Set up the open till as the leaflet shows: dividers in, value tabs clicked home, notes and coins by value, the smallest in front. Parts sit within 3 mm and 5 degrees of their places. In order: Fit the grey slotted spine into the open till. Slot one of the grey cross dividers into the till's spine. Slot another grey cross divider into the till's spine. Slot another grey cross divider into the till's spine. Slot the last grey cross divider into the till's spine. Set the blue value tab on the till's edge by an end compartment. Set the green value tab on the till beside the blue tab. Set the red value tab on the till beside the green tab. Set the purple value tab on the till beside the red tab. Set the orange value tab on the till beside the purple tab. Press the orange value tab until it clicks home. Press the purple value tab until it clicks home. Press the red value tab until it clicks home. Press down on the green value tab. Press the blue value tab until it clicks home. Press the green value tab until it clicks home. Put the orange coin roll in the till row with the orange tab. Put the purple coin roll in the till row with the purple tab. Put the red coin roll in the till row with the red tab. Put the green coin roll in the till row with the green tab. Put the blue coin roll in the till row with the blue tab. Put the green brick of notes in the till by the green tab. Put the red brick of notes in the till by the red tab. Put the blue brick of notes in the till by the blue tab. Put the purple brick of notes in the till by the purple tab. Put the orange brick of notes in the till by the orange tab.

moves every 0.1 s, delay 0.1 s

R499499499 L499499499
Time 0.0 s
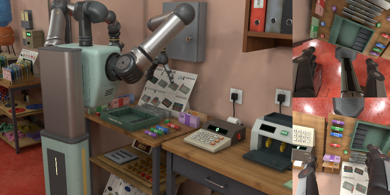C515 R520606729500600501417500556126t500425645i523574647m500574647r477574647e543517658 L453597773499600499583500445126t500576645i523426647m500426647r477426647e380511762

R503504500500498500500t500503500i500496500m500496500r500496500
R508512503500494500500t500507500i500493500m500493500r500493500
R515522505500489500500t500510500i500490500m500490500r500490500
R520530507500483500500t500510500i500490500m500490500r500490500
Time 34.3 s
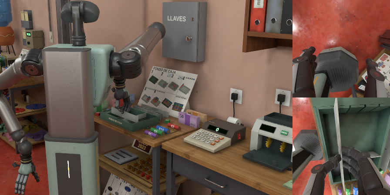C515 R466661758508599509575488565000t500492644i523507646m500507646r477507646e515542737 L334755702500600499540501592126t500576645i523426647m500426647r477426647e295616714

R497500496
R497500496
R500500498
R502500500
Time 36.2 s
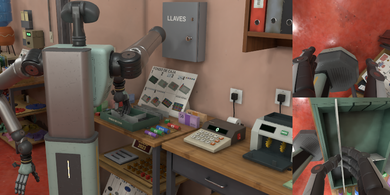C515 R465665758509599509575488565000t500492644i523507646m500507646r477507646e516548739 L334755702500600499540501592126t500576645i523426647m500426647r477426647e295616714

hold
hold
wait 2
R501500499
R502500500500499501500
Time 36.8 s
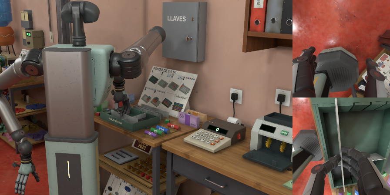C515 R465665758509599509575488565000t500492644i523507646m500507646r477507646e516548739 L334755702500600499540501592126t500576645i523426647m500426647r477426647e295616714

R504500500
R503500501
hold
R500501500
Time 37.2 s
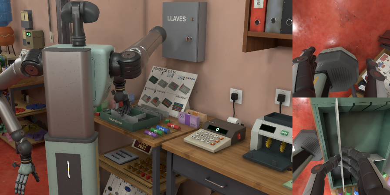C515 R465665758508599508574489566000t500492644i523507646m500507646r477507646e517548738 L333755702500600499540501592126t500576645i523426647m500426647r477426647e295616714

R498501499500500500500
R497501498
R496501497500500500500
R498501497
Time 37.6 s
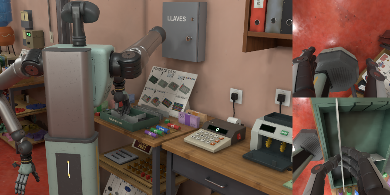C515 R465665758508599508574488566000t500492644i523507646m500507646r477507646e516548739 L334754702500600499540501592126t500576645i523426647m500426647r477426647e295616714

R499501496
R500501498t500523487m500485493
R501502499
R501502499
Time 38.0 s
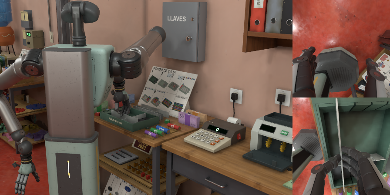C515 R465665758508599508574488566000t500493644i523507646m500507646r477507646e516548739 L334755702500600499540501592126t500576645i523426647m500426647r477426647e295616714

hold
hold
R501503499
R501505499
R501499499
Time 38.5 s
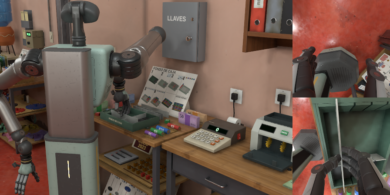C515 R465665758508599508574488566000t500493644i523507646m500507646r477507646e516548739 L334755702500600499540501592126t500576645i523426647m500426647r477426647e295616714

hold
hold
R500500499
hold
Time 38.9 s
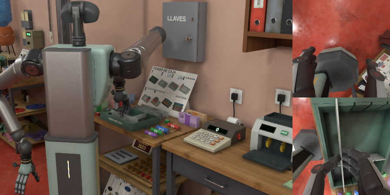C515 R465665758508599508574489566000t500492644i523507646m500507646r477507646e516548739 L334755702500600499540501592126t500576645i523426647m500426647r477426647e295616714

hold
R500500499t500523486i500483491
R498500498
R497501497
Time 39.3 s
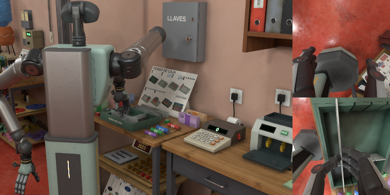C515 R465665758508599508574488566000t500492644i523507646m500507646r477507646e516548739 L334755702500600499540501592126t500576645i523426647m500426647r477426647e295616714

R497501496501500500500
R498501496
R500501497
R503501498
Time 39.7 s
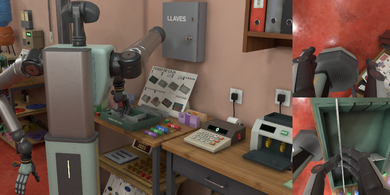C515 R465665757509599509575487565000t500493644i523507646m500507646r477507646e515548739 L334755702500600499540501592126t500576645i523426647m500426647r477426647e295616714

R504501500
R505501501
R503501501
R502501502
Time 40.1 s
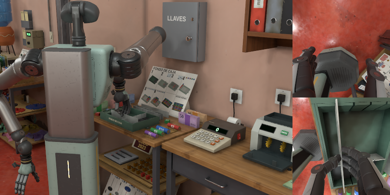C515 R465665758508599509574488566000t500492644i523507646m500507646r477507646e516548739 L333755702500600499540501592126t500576645i523426647m500426647r477426647e295616714

R500502500
R500502498
R500502498
hold
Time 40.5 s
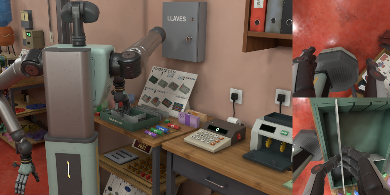C515 R465665758509599509574488566000t500492644i523507646m500507646r477507646e516548739 L334755702500600499540501592126t500576645i523426647m500426647r477426647e295616714

R500501498
hold
hold
R501504498
R501506499
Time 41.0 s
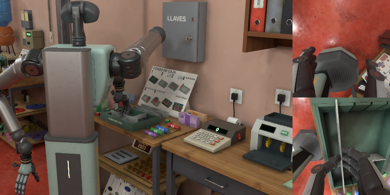C515 R465665758509599509574488566000t500492644i523507646m500507646r477507646e516548739 L334755702500600499540501592126t500576645i523426647m500426647r477426647e295616714

R501499499
hold
hold
hold
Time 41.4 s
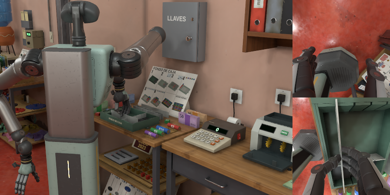C515 R465665758509599509574488566000t500492644i523507646m500507646r477507646e516548739 L334755702500600499540501592126t500576645i523426647m500426647r477426647e295616714

hold
hold
R503501499
R505501500499500501500
R504501500
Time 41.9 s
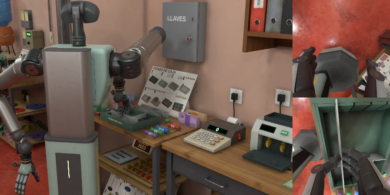C515 R465665758509599509574488566000t500492644i523507646m500507646r477507646e516548739 L334755702500600499540501592126t500576645i523426647m500426647r477426647e295616714

R503501501
R501501500
R498501498
R496501497
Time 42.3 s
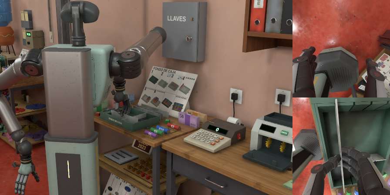C515 R465665758508599508575489566000t500492644i523507646m500507646r477507646e517549739 L333755702500600499540501592126t500576645i523426647m500426647r477426647e295616714

R496501495
R497501495
R498501495t500522487m500485492r500487494
R500502496
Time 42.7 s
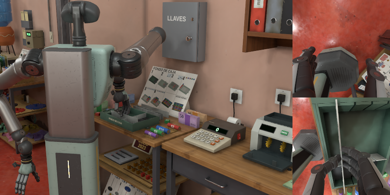C515 R465665758509599508575488565000t500493644i523507646m500507646r477507646e516549739 L334755702500600499540501592126t500576645i523426647m500426647r477426647e295616714

R501502498
R502502499
hold
hold
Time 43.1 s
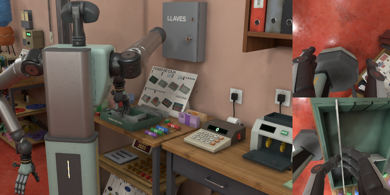C515 R465666758508599508575489566000t500493644i523507646m500507646r477507646e516549739 L333755702500600499540501592126t500576645i523426647m500426647r477426647e295616714

hold
R501503498
R501505498
R501506498t500522488i500482490
R501499499
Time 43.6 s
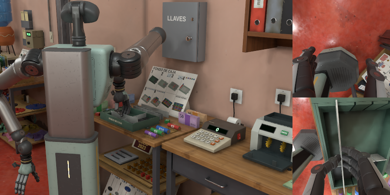C515 R465666758508599508575489566000t500493644i523507646m500507646r477507646e516549739 L334755702500600499540501592126t500576645i523426647m500426647r477426647e295616714

hold
hold
hold
hold
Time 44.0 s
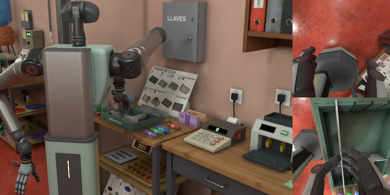C515 R465666758508599508575489566000t500492644i523507646m500507646r477507646e516549739 L334755702500600499540501592126t500576645i523426647m500426647r477426647e295616714

hold
R501495498501500500500
R501489498
R501486499
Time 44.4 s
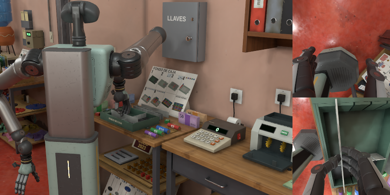C515 R465664757508599508575488565000t500492644i523507646m500507646r477507646e516548739 L334755702500600499540501592126t500576645i523426647m500426647r477426647e295616714

R500485499
R500485499
R501487499
R501492499
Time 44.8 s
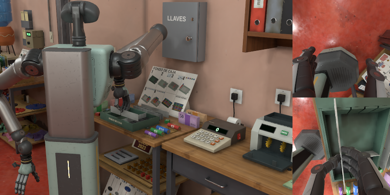C515 R465659757508599508575488565000t500492644i523506646m500507646r477507646e518544737 L334755702500600499540501592126t500576645i523426647m500426647r477426647e295616714

hold
hold
R501496499500510500500
R501493499500522500500
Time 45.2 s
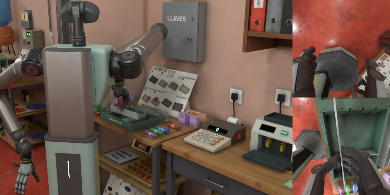C515 R465657757508599508575488566000t500492644i523506646m500507646r477507646e518543736 L334755702500600499540501592126t500576645i523426647m500426647r477426647e295616714

R500492499501534500500
R501494499500543499500
R501495499500547500500e497503503
R502496498500547500500e501504501
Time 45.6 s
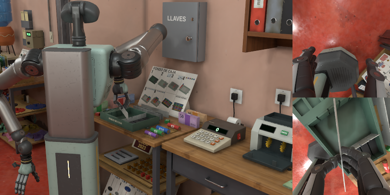C515 R465654757511599502598488514000t500492644i523506646m500507646r477507646e517544737 L334755702500600499540501592126t500576645i523426647m500426647r477426647e295616714

R503496498500547500500e505507500
R503497497500547500500e509507499
R504498497500547500500
R504499496500547500500
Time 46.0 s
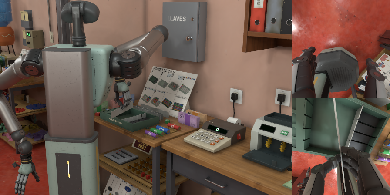C515 R466653756510599494583489446000t500492644i523506646m500507646r477507646e519546737 L334754702500600499540501592126t500576645i523426647m500426647r477426647e295616714

R504499496500547500500
R504500496500547500500i500484491m500485493r500485493
R504501496500547500500e515510494
R504501496500547500500e514509493
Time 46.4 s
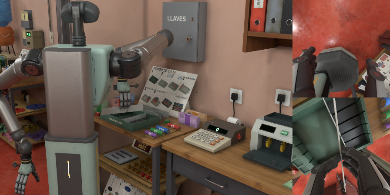C515 R467653755503599489526489404000t500492644i523506646m500507646r477507646e526552735 L334755702500600499540501592126t500576645i523426647m500426647r477426647e295616714

R503502497501547500500e516511492
R503503497501547500500
R502504497500546500500
R502505497500542500500
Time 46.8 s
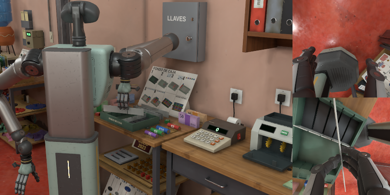C515 R468654754495599491457489410000t500492644i523506645m500507646r477507646e533556731 L334755702500600499540501592126t500576645i523426647m500426647r477426647e295616714

R501506498500530500500
R501506499500517500500e505505498
R500503499500507500500e501502500
R501501499
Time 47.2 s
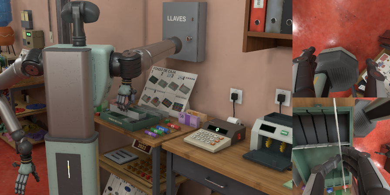C515 R469657754492599493426489434000t500492644i523506645m500507646r477507646e537561729 L334754702500600499540501592126t500576645i523426647m500426647r477426647e295616714

R501500499
hold
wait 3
R501502499500502500500
R502505499500504500500
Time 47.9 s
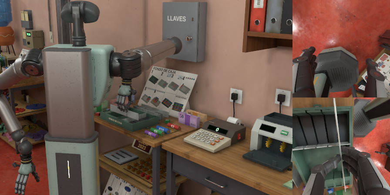C515 R469657754492599493426489434000t500492644i523506645m500507646r477507646e537561729 L334755702500600499540501592126t500576645i523426647m500426647r477426647e295616714

R501506498
R500504498500501500500
R501502500
R502501502
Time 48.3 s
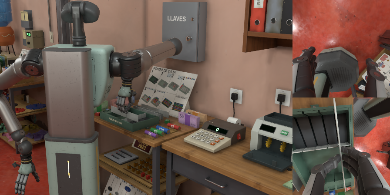C515 R469659754492599493423489437000t500492644i523506645m500507646r477507646e537563729 L334755702500600499540501592126t500576645i523426647m500426647r477426647e295616714

R503500501
R503500499
R501500497
R498500496
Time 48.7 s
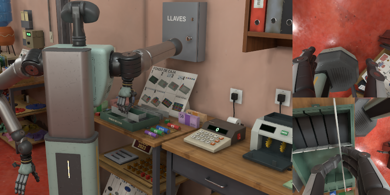C515 R470660754492599493423489437000t500492644i523506645m500507646r477507646e538563729 L334755702500600499540501592126t500576645i523426647m500426647r477426647e295616714

R497500497i500485492r500484492
R497500498
R499500499
R501501501
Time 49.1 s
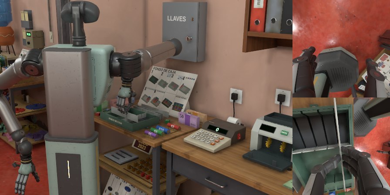C515 R469660754492599493423489437000t500492644i523506646m500507646r477507646e537563730 L334755702500600499540501592126t500576645i523426647m500426647r477426647e295616714

R503501502
R504501501
hold
R501500497
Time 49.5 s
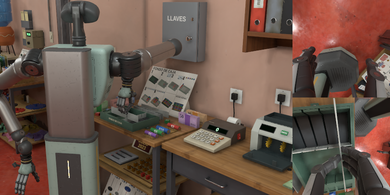C515 R469661754492599493423489437000t500492644i523506646m500507646r477507646e537563729 L334755702500600499540501592126t500576645i523426647m500426647r477426647e295616714

R500500497
R500501498
hold
hold
